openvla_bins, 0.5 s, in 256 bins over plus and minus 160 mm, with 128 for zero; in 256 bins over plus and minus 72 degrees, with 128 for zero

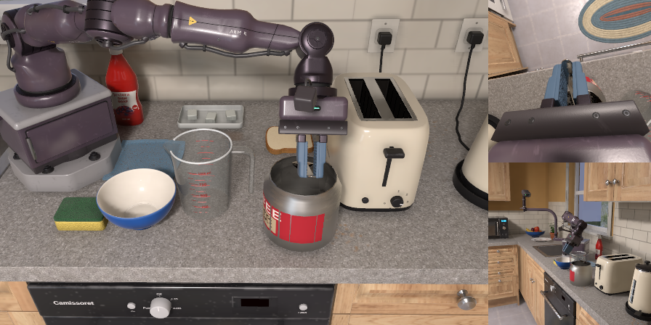R 97 9 647, -2 100 6, -100 -2 5, 12. Camera 603, -1 -81 -59

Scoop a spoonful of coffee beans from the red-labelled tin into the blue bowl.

128 119 118 130 128 127 1
